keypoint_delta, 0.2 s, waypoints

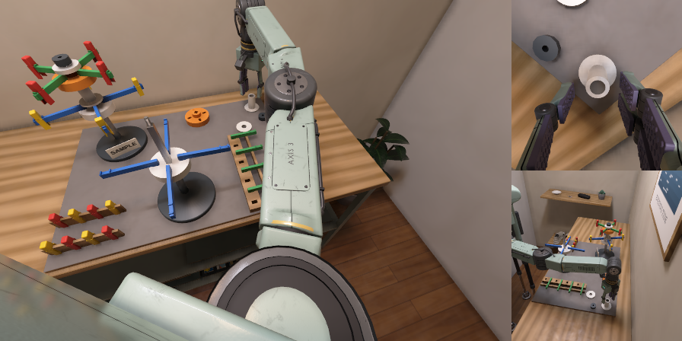R -15 450 698, 0 100 0, -88 0 47, 50. Base. Camera 539, 0 81 59, 100 0 0

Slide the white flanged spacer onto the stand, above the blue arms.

R499535500 B500500500
